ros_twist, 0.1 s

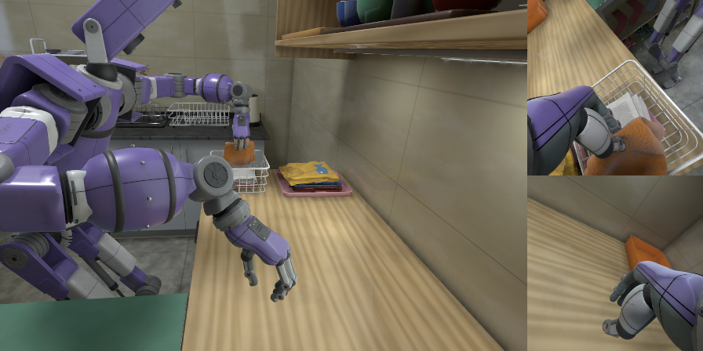R 492 -385 133, 0 0 -100, 94 -34 0, 31, tips 15 24 124, 21 70 125, 4 71 125, -12 70 122. L 417 381 153, -4 42 -91, -8 90 42, 4, tips 14 -30 125, 22 -49 125, 5 -49 125, -13 -47 121. Base. Camera 451 -824 528, 6 92 -38, 100 -5 4

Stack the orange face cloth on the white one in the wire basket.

right_twist: {linear: {x: 0.000, y: 0.000, z: 0.000}, angular: {x: 0.00, y: 0.00, z: 0.00}}
right_gripper: {position: 0.031}
right_thumb: {thumb_x: 0.000, thumb_y: 0.000, thumb_z: 0.000}
right_index: {index_x: 0.000, index_y: 0.000, index_z: 0.000}
right_middle: {middle_x: 0.000, middle_y: 0.000, middle_z: 0.000}
right_ring: {ring_x: 0.000, ring_y: 0.000, ring_z: 0.000}
left_twist: {linear: {x: -0.004, y: -0.022, z: -0.013}, angular: {x: -0.07, y: -0.02, z: 0.01}}
left_gripper: {position: 0.000}
left_thumb: {thumb_x: 0.000, thumb_y: 0.000, thumb_z: 0.000}
left_index: {index_x: 0.000, index_y: 0.000, index_z: 0.000}
left_middle: {middle_x: 0.000, middle_y: 0.000, middle_z: 0.000}
left_ring: {ring_x: 0.000, ring_y: 0.000, ring_z: 0.000}
cmd_vel: {linear: {x: 0.000, y: 0.000}, angular: {z: 0.00}}
